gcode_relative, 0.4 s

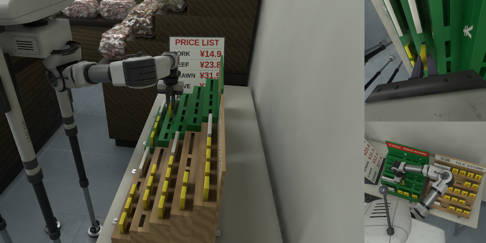R 598 208 148, 1 0 -100, 100 0 1, 11. Base. Camera 761 -900 783, -8 84 -54, 99 12 3

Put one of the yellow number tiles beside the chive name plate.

G91 G1 X0.6 Y-0.2 Z-10.9 A0.0 B0.0 C0.0 S0.0
